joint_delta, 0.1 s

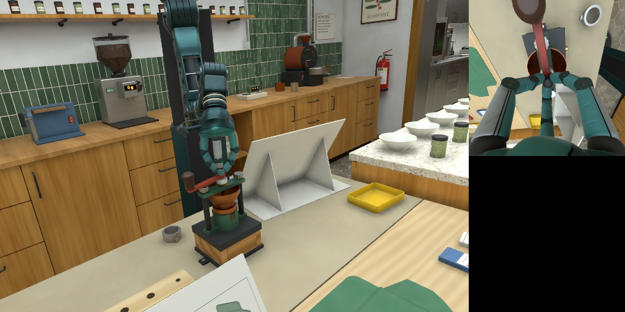R joints -13 14 114 -12 -90 -166, 484 74 1049, -1 0 -100, -100 8 1, 11, tips 0 -13 152, 13 8 152, -12 7 152. Torso joints 835. Base. Camera 1244 65 1334, -95 6 -32, 9 99 -8

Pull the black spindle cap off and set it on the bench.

R500507511500484497502t500523485i469483476m529484477 B500500500
